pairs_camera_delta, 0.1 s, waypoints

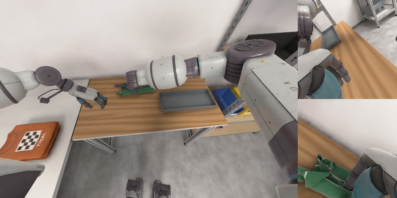R -110 -72 785, -1 55 84, -9 -83 55, 17, tips 19 26 155, 27 63 155, 6 64 155. L -312 42 620, 0 57 82, -100 6 -4, 49, tips 21 -23 153, 30 -92 155, 5 -93 154. Camera 1432, 0 -57 -82

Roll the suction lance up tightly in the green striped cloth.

R: position x=+0 y=-6 z=-10 rotation rx=+0.3 ry=-0.1 rz=+0.2 grip=-14 thumb thumb_x=+5 thumb_y=+42 thumb_z=-12 index index_x=+2 index_y=-20 index_z=-8 middle middle_x=+0 middle_y=-11 middle_z=-5 | L: position x=+0 y=+0 z=+0 rotation rx=+0.4 ry=-0.1 rz=-0.4 grip=+1 thumb thumb_x=+0 thumb_y=+1 thumb_z=+0 index index_x=+0 index_y=-1 index_z=+0 middle middle_x=+0 middle_y=+1 middle_z=+0
